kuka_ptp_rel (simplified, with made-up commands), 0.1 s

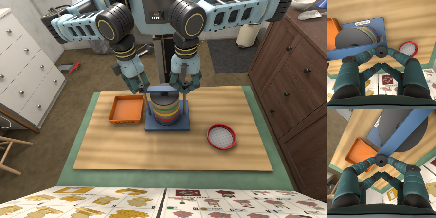R joints 90 32 -78 95 -89 102 -157, 481 -103 1024, 0 1 -100, 76 65 0, 21, tips 19 -19 130, 19 18 131, -19 6 128, -19 -6 128. L joints 96 25 -86 89 -85 97 145, 487 64 1023, -1 0 -100, 17 99 0, 21, tips 19 18 131, 19 -19 131, -19 -6 127, -19 7 127. Torso joints 688. Base. Camera 853 37 1404, -58 -9 -81, -3 100 -9

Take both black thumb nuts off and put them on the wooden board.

R: PTP_REL {A1 0.00, A2 -0.03, A3 -0.01, A4 -0.05, A5 -0.01, A6 0.00, A7 -0.02}
R: GRIP(6.1)
R: SET_thumb({thumb_x 0.1, thumb_y -1.6, thumb_z 0.9})
R: SET_index({index_x 0.5, index_y 1.4, index_z 1.2})
R: SET_middle({middle_x 0.0, middle_y 2.3, middle_z 1.5})
R: SET_ring({ring_x 0.0, ring_y -1.8, ring_z 1.5})
L: GRIP(6.0)
